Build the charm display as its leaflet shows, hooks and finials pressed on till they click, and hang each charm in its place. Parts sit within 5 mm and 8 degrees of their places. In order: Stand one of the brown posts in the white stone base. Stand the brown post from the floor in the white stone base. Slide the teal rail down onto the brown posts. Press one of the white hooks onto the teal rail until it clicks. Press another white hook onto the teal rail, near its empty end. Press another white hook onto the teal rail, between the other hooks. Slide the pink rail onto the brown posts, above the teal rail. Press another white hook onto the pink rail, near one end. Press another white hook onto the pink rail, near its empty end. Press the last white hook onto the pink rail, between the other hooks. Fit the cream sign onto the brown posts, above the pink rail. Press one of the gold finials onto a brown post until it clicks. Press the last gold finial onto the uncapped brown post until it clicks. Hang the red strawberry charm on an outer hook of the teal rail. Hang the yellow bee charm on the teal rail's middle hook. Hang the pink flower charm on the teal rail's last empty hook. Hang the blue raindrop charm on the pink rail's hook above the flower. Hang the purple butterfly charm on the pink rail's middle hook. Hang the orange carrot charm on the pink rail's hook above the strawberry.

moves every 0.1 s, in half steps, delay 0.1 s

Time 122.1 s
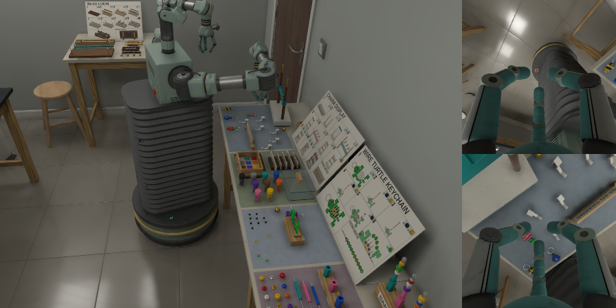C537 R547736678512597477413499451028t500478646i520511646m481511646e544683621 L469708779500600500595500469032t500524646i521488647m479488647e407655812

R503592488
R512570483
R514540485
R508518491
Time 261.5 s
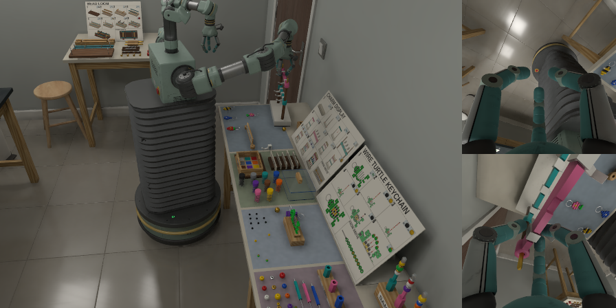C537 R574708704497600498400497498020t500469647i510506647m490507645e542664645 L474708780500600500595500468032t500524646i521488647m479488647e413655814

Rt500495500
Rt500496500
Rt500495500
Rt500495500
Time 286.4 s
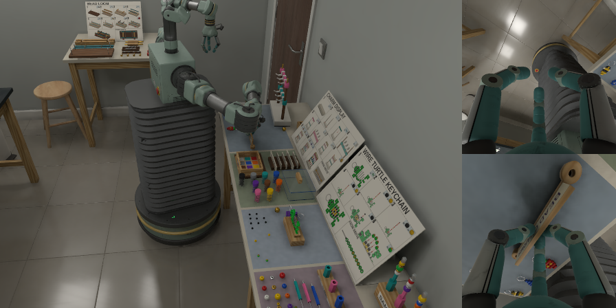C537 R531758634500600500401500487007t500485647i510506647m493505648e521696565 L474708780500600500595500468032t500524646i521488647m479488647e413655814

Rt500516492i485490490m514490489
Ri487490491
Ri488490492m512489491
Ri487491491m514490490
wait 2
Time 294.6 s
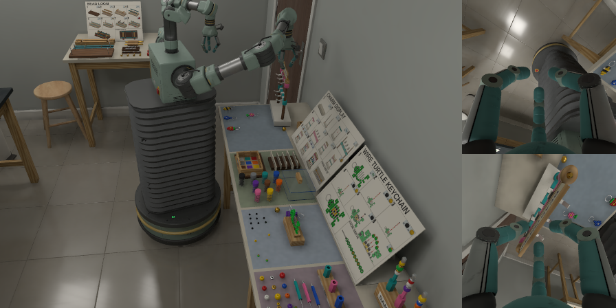C537 R575690691509600499400509498036t500474647i523513647m477513646e539653632 L474708780500600500595500468032t500524646i521488647m479488647e413655814

R463446468499490498500
R441458442500486497500
R426468418500482497500
R420488397499478498500
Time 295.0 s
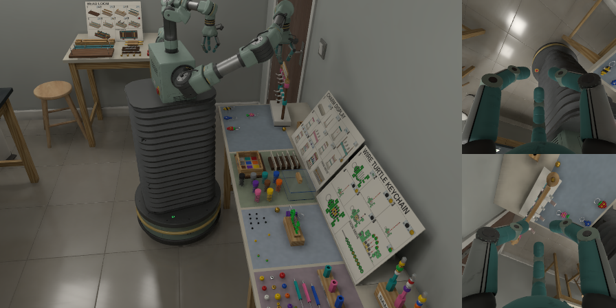C537 R568680684510599500401510490036t500474647i523513647m477513646e535646623 L474708780500600500595500468032t500524646i521488647m479488647e413655814

R424508389499476498500
R440536387499476498500e490540377
R457560390499478498500e491558382
R478582397497478500500e494572392
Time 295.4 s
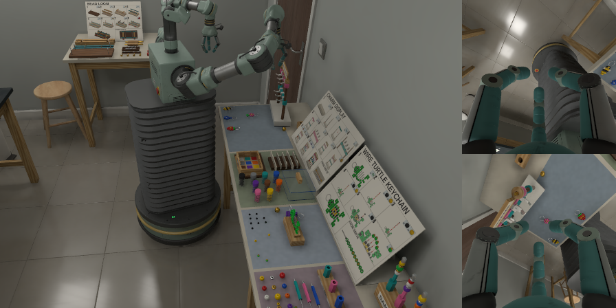C537 R557685665512599501403512477036t500474647i523513647m477513646e533651601 L474708780500600500595500468032t500524646i521488647m479488647e413655814

R494596405496478498500
R509606418498476497500
R520612430498476497500
R530616443498476497500
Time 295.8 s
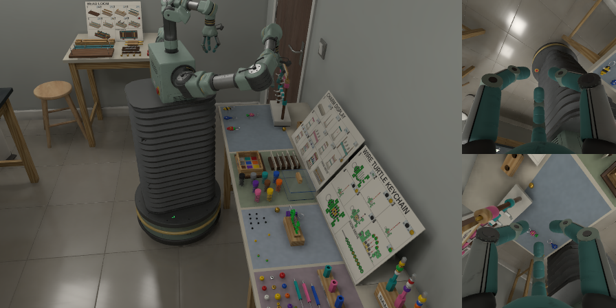C537 R558702651513599501408513464036t500474647i523513647m477513646e532664585 L474708780500600500595500468032t500524646i521488647m479488647e413655814

R537618452498478497500
R544620465498478497500
R546622475498478497500
R550622487498482497500
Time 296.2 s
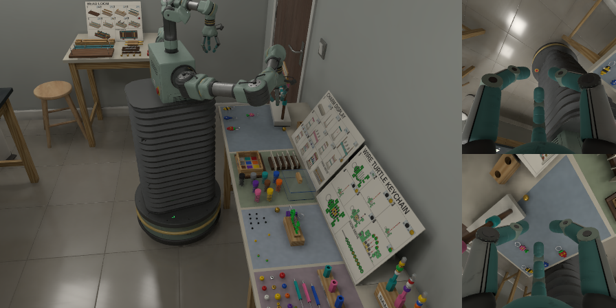C537 R564720645514599502413513453036t500474647i523513647m477513646e531673580 L474708780500600500595500468032t500524646i521488647m479488647e413655814

R552622499499488498500
R554616515
R548610531
R539590546500498497500
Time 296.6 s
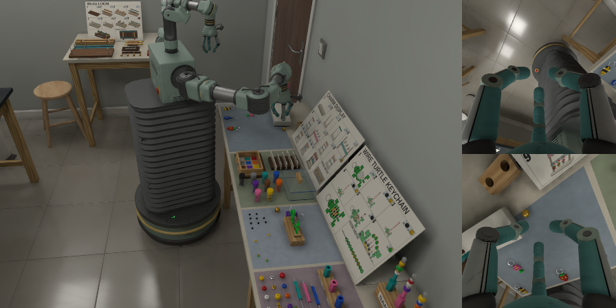C537 R574743646514599502416513447036t500474647i523513647m477513646e534686582 L474708780500600500595500468032t500524646i521488647m479488647e413655814

R527568552
R513538540
R504516522
hold
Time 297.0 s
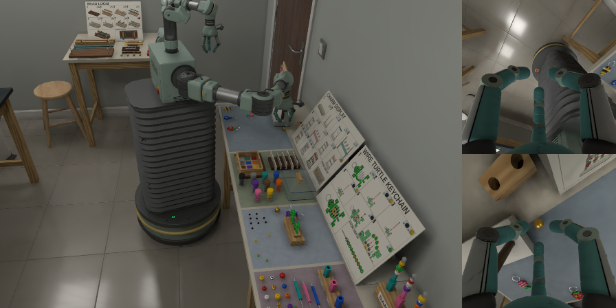C537 R578752653515599502417514446036t500474647i523513647m477513646e538690588 L474708780500600500595500468032t500524646i521488647m479488647e413655814

hold
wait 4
R498496501
hold
hold
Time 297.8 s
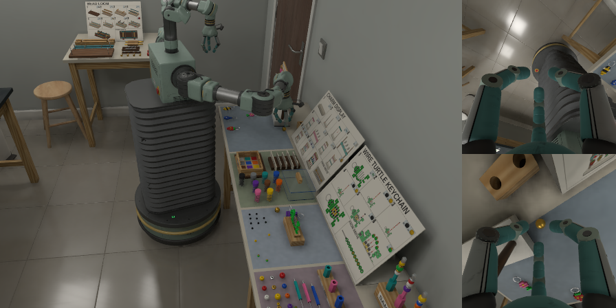C537 R578752653516599502417514447036t500474647i523513647m477513646e538691589 L474708780500600500595500468032t500524646i521488647m479488647e413655814

hold
R499514498
R499532498
R499544498
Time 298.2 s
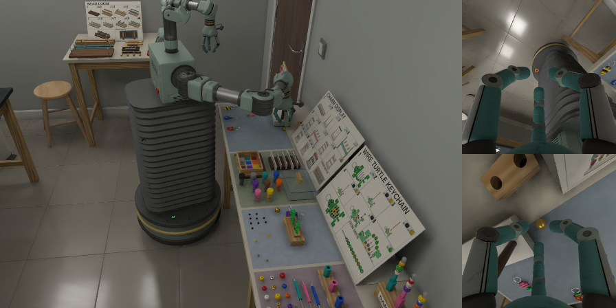C537 R578753654516599502417514446036t500474647i523513647m477513646e538691589 L474708780500600500595500468032t500524646i521488647m479488647e413655814

R499544498
R499536498
R497530500
hold
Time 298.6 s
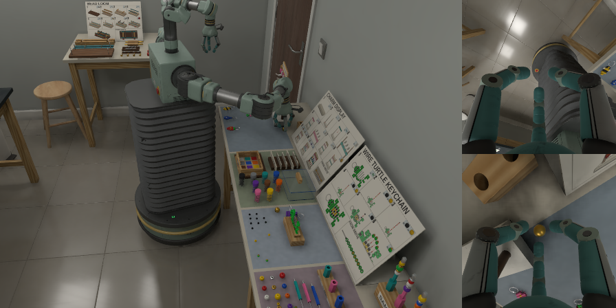C537 R578761653516599502417514447036t500474647i523513647m477513646e538695589 L474708780500600500595500468032t500524646i521488647m479488647e413655814

R497508500
hold
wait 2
Rt500504500i496498500m503499500
Rt500505500i496497500m504498500
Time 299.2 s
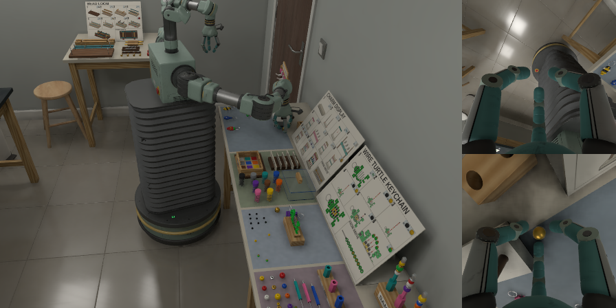C537 R578763654516599502417514447036t500474647i523513647m477513646e538696589 L474708780500600500595500468032t500524646i521488647m479488647e413655814

Rt500505500i496497500m504498500
Rt500505500i496497500m504498500
Rt500505500i495498500m504498500
Rt500505500i495498500m504498500
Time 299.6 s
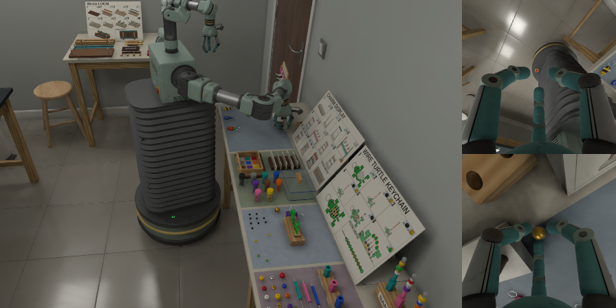C537 R578763653516599502417514447024t500481647i518510647m482510646e538696589 L474708780500600500595500468032t500524646i521488647m479488647e413655814

Rt500505500i495497500m504498500
Rt500505500i495497500m504498500
Rt500505497i493496496m507496496
Rt500515491i480489487m519489488
